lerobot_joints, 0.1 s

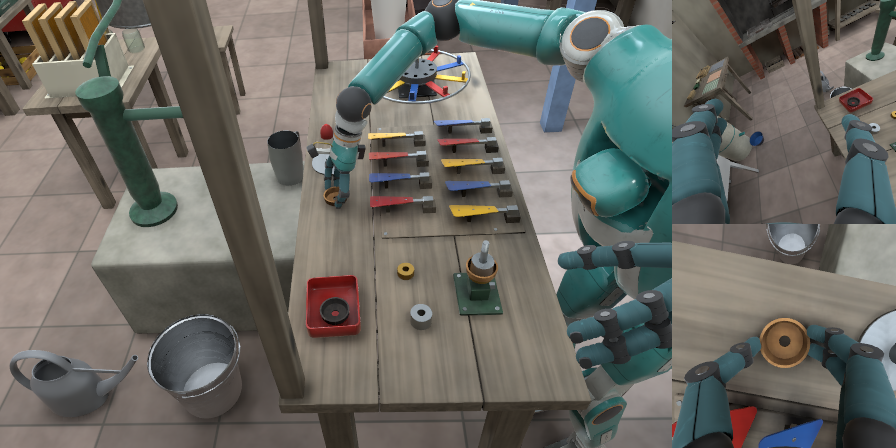R joints 68 78 -65 95 78 -64 130, 536 -378 841, 25 0 -97, -6 -100 -1, 49, tips 0 -34 145, 12 33 147, -12 33 146. L joints 40 86 26 125 -94 75 -87, 462 300 1268, 84 -33 -42, -50 -77 -39, 126, tips 0 75 145, 12 -74 147, -12 -74 147. Torso joints 458. Camera 715 518 1657, -13 -69 -71, -96 27 -9
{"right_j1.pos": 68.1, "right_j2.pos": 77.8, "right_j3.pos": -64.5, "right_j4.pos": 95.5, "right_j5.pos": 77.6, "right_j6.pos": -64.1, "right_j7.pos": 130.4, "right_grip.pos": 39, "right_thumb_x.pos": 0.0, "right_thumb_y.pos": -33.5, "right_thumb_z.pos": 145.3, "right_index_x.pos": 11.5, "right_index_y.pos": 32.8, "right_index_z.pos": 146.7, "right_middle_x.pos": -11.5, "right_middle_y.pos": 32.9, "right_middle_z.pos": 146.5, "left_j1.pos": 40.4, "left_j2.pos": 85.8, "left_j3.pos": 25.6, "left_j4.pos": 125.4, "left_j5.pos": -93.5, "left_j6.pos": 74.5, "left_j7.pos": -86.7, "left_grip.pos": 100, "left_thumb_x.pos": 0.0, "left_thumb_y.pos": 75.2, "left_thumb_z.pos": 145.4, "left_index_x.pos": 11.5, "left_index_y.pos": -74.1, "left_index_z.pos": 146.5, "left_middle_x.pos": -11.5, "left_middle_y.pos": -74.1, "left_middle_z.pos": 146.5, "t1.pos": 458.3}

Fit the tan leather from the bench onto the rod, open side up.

{"right_j1.pos": 69.5, "right_j2.pos": 79.0, "right_j3.pos": -63.4, "right_j4.pos": 96.3, "right_j5.pos": 79.7, "right_j6.pos": -66.1, "right_j7.pos": 128.1, "right_grip.pos": 27, "right_thumb_x.pos": 0.0, "right_thumb_y.pos": -28.1, "right_thumb_z.pos": 143.9, "right_index_x.pos": 11.5, "right_index_y.pos": 28.4, "right_index_z.pos": 145.8, "right_middle_x.pos": -11.5, "right_middle_y.pos": 28.5, "right_middle_z.pos": 145.6, "left_j1.pos": 40.3, "left_j2.pos": 85.8, "left_j3.pos": 25.7, "left_j4.pos": 125.4, "left_j5.pos": -93.5, "left_j6.pos": 74.6, "left_j7.pos": -86.7, "left_grip.pos": 100, "left_thumb_x.pos": 0.0, "left_thumb_y.pos": 75.2, "left_thumb_z.pos": 145.4, "left_index_x.pos": 11.5, "left_index_y.pos": -74.1, "left_index_z.pos": 146.5, "left_middle_x.pos": -11.5, "left_middle_y.pos": -74.1, "left_middle_z.pos": 146.5, "t1.pos": 458.3}
